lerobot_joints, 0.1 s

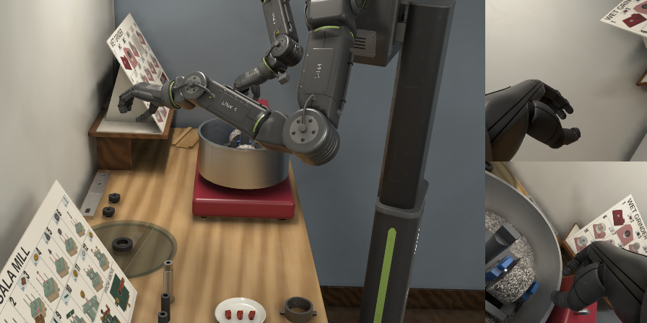R joints 88 18 -135 131 16 -80 108, 366 -46 240, 15 -17 -97, 89 44 6, 16, tips 13 19 104, 13 60 105, 6 36 62, -9 34 55, -18 33 50. L joints -14 39 0 121 3 -34 36, 501 311 303, 58 0 -82, -82 0 -58, 22, tips 12 -22 104, 18 -57 106, 3 -57 106, -11 -58 102, -23 -59 92. Torso joints 923. Base. Camera -246 1483 795, 34 -85 -40, -92 -39 5
{"right_j1.pos": 88.5, "right_j2.pos": 17.9, "right_j3.pos": -134.8, "right_j4.pos": 130.7, "right_j5.pos": 16.3, "right_j6.pos": -80.1, "right_j7.pos": 107.8, "right_grip.pos": 20, "right_thumb_x.pos": 12.9, "right_thumb_y.pos": 19.4, "right_thumb_z.pos": 104.2, "right_index_x.pos": 13.0, "right_index_y.pos": 59.7, "right_index_z.pos": 105.3, "right_middle_x.pos": 5.7, "right_middle_y.pos": 36.3, "right_middle_z.pos": 62.0, "right_ring_x.pos": -8.6, "right_ring_y.pos": 33.8, "right_ring_z.pos": 55.4, "right_little_x.pos": -17.7, "right_little_y.pos": 32.9, "right_little_z.pos": 49.9, "left_j1.pos": -14.5, "left_j2.pos": 38.9, "left_j3.pos": -0.3, "left_j4.pos": 121.3, "left_j5.pos": 3.0, "left_j6.pos": -34.0, "left_j7.pos": 36.1, "left_grip.pos": 28, "left_thumb_x.pos": 12.5, "left_thumb_y.pos": -21.8, "left_thumb_z.pos": 104.2, "left_index_x.pos": 18.2, "left_index_y.pos": -56.6, "left_index_z.pos": 105.6, "left_middle_x.pos": 2.8, "left_middle_y.pos": -57.2, "left_middle_z.pos": 105.6, "left_ring_x.pos": -10.7, "left_ring_y.pos": -57.6, "left_ring_z.pos": 102.5, "left_little_x.pos": -22.9, "left_little_y.pos": -59.1, "left_little_z.pos": 91.9, "t1.pos": 923.4, "forward.pos": 0.0, "left.pos": 0.0, "turn_left.pos": 0.0}

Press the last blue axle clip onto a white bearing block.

{"right_j1.pos": 92.6, "right_j2.pos": 11.2, "right_j3.pos": -142.9, "right_j4.pos": 131.4, "right_j5.pos": 11.3, "right_j6.pos": -82.2, "right_j7.pos": 123.7, "right_grip.pos": 20, "right_thumb_x.pos": 13.2, "right_thumb_y.pos": 20.1, "right_thumb_z.pos": 104.2, "right_index_x.pos": 13.0, "right_index_y.pos": 58.9, "right_index_z.pos": 105.2, "right_middle_x.pos": 5.7, "right_middle_y.pos": 36.4, "right_middle_z.pos": 62.2, "right_ring_x.pos": -8.7, "right_ring_y.pos": 33.9, "right_ring_z.pos": 55.9, "right_little_x.pos": -18.0, "right_little_y.pos": 32.9, "right_little_z.pos": 49.4, "left_j1.pos": -14.5, "left_j2.pos": 38.8, "left_j3.pos": -0.3, "left_j4.pos": 121.2, "left_j5.pos": 3.0, "left_j6.pos": -33.8, "left_j7.pos": 36.2, "left_grip.pos": 28, "left_thumb_x.pos": 12.5, "left_thumb_y.pos": -21.8, "left_thumb_z.pos": 104.2, "left_index_x.pos": 18.1, "left_index_y.pos": -56.3, "left_index_z.pos": 105.5, "left_middle_x.pos": 2.9, "left_middle_y.pos": -56.9, "left_middle_z.pos": 105.5, "left_ring_x.pos": -10.6, "left_ring_y.pos": -57.6, "left_ring_z.pos": 102.5, "left_little_x.pos": -23.5, "left_little_y.pos": -59.2, "left_little_z.pos": 91.9, "t1.pos": 923.9, "forward.pos": -0.1, "left.pos": -0.1, "turn_left.pos": 0.0}
